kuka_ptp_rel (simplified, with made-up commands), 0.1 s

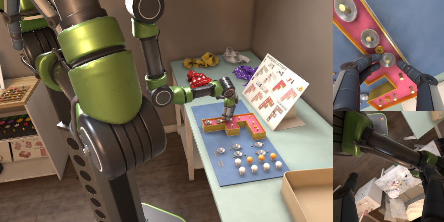R joints 29 79 128 20 115 -14, 234 -343 1600, 0 0 -100, 100 0 0, 126, tips 0 -75 146, 12 74 147, -12 74 147. L joints 48 -4 89 -25 -54 -138, 327 546 867, -1 -2 -100, 15 99 -3, 32, tips 0 26 145, 12 -22 146, -12 -24 146. Torso joints 791. Base. Camera 624 -626 1736, -42 71 -56, 89 45 -9

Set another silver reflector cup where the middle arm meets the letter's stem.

L: PTP_REL {A1 0.03, A2 -0.15, A3 0.96, A4 0.26, A5 -0.72, A6 -0.45}
L: GRIP(37.6)
L: SET_thumb({thumb_x 0.0, thumb_y 1.7, thumb_z -0.2})
L: SET_index({index_x 0.0, index_y -1.7, index_z -0.4})
